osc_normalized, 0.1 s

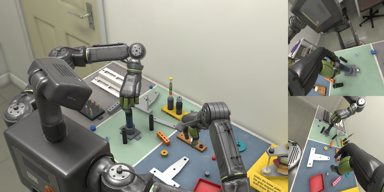R 373 -231 1006, 0 0 -100, 46 89 0, 15, tips 15 25 125, 15 68 126, 6 43 74, -10 40 66, -21 39 60. L 428 100 947, -1 0 -100, 92 38 -1, 18, tips 15 -29 125, 24 -60 126, 6 -63 126, -10 -40 66, -22 -39 60. Base. Camera -405 -712 1926, 59 51 -62, 63 -77 -3

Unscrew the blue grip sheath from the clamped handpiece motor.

[-0.001, 0.003, 0.001, 0.000, 0.000, 0.000, 0.67, 0.000, 0.000, 0.000, 0.000, 0.000, 0.000, 0.000, 0.000, 0.000, 0.000, 0.000, 0.000, 0.000, 0.000, 0.000, -0.003, 0.000, 0.000, -0.004, -0.012, 0.270, 1.00, 0.005, -0.036, -0.013, -0.005, 0.019, -0.005, 0.000, 0.010, -0.007, 0.000, 0.000, -0.012, 0.005, -0.006, -0.013, 0.000, 0.000, 0.000]
